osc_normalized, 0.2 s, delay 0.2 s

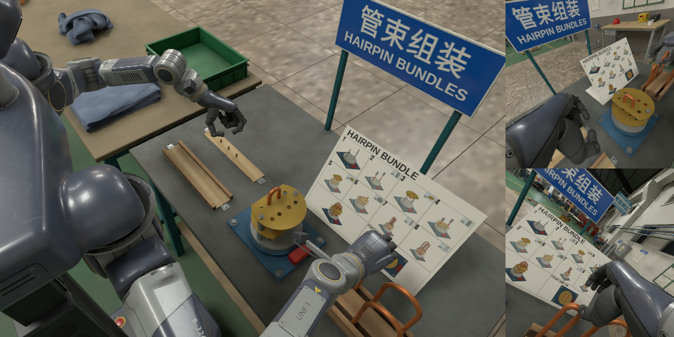R 516 -414 219, 45 -2 -89, 89 -4 45, 36, tips 15 21 124, 21 72 125, 5 72 125, -12 72 122, -27 75 110. L 458 48 282, -15 -40 -90, -94 35 0, 11, tips 18 -29 106, 18 -65 108, 6 -43 74, -10 -40 66, -22 -39 60. Base. Camera 71 -527 942, 42 50 -76, 77 -63 1

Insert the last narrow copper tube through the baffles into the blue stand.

[-0.002, 0.004, -0.097, 0.000, 0.000, 0.000, 0.52, 0.000, 0.013, 0.000, 0.000, -0.020, 0.000, 0.001, -0.015, 0.000, 0.000, -0.025, 0.000, 0.000, -0.015, 0.000, 0.000, 0.000, 0.000, 0.000, 0.000, 0.000, 0.78, 0.000, 0.000, 0.000, 0.000, 0.000, 0.000, 0.000, 0.000, 0.000, 0.000, 0.000, 0.000, 0.000, 0.000, 0.000, 0.000, 0.000, 0.000]
